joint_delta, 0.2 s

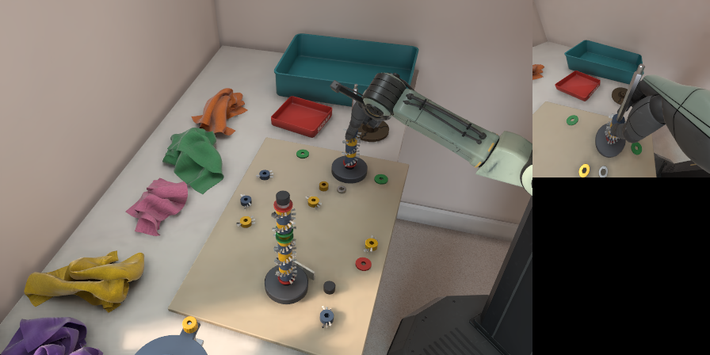R joints 62 -2 108 -36 -85 91, 199 -470 157, 19 -31 -93, -86 -51 0, 12, tips 20 34 149, 21 76 150, 8 54 76, -13 51 67. Torso joints 755. Camera 879 333 960, -34 -65 -68, -86 50 -5

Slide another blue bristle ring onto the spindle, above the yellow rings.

R500500500500500500488t501507498i501493498m500500500r500500501
